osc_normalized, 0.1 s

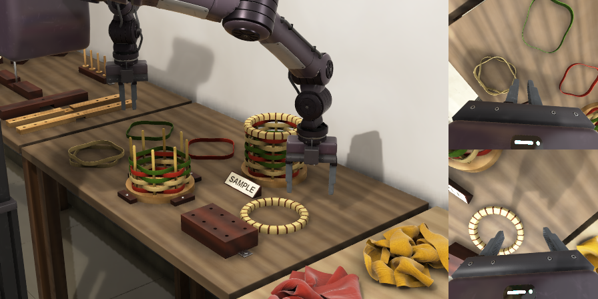R 540 -339 70, 0 0 -100, 71 -71 0, 84. L 418 254 135, 0 -1 -100, 87 -50 0, 18. Base. Camera -565 -1444 821, 56 73 -39, 79 -61 -1

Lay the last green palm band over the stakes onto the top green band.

[0.000, 0.000, 0.000, 0.000, 0.000, 0.000, -0.53, 0.060, 0.131, -0.019, -0.002, 0.002, -0.058, 0.68, 0.000, 0.000, 0.000]
